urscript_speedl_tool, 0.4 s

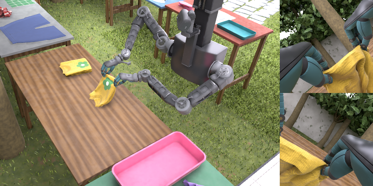R -186 1183 1632, -40 87 -28, -72 -49 -49, 1, tips 15 37 125, 21 54 127, 3 52 127, -13 47 121. L -97 1174 1523, -66 75 -7, 75 66 8, 2, tips 14 -35 125, 21 -52 126, 2 -51 127, -13 -47 122. Base. Camera 1335, 4 63 77, 100 -6 0

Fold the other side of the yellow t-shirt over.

speedl(in_tool([-0.001, 0.076, -0.087, 0.05, 0.00, 0.00]), a=5) # right
rq_move(255) # right
set_thumb([0.000, 0.000, 0.000]) # right
set_index([0.000, 0.000, 0.000]) # right
set_middle([0.000, 0.000, 0.000]) # right
set_ring([0.000, 0.000, 0.000]) # right
speedl(in_tool([-0.016, -0.091, -0.073, -0.22, -0.02, -0.01]), a=5) # left
rq_move(255) # left
set_thumb([0.000, 0.000, 0.000]) # left
set_index([0.000, 0.000, 0.000]) # left
set_middle([0.000, 0.000, 0.000]) # left
set_ring([0.000, 0.000, 0.000]) # left
set_base([0.000, 0.000, 0.000])
